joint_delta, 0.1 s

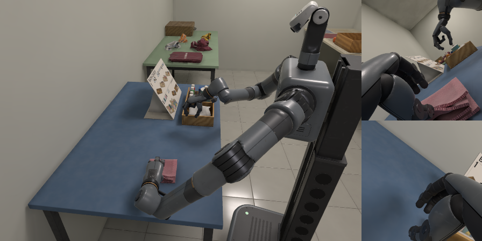R joints 22 41 -45 127 8 -78 57, 532 -92 131, 16 3 -99, 98 12 16, 34, tips 17 22 124, 26 72 125, 6 72 124, -13 41 66. L joints 46 72 -97 69 25 73 37, 537 303 62, 23 -68 -69, -20 66 -72, 30, tips 17 -23 124, 26 -70 125, 6 -69 124, -13 -40 66. Torso joints 661. Base. Camera 167 990 789, 31 -79 -52, -93 -37 -1

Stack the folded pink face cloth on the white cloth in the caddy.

R500500500500500500500501t500500500i500500500m500500500r500500500 L502522497500487509510501t500500500i500500500m500500500r500500500
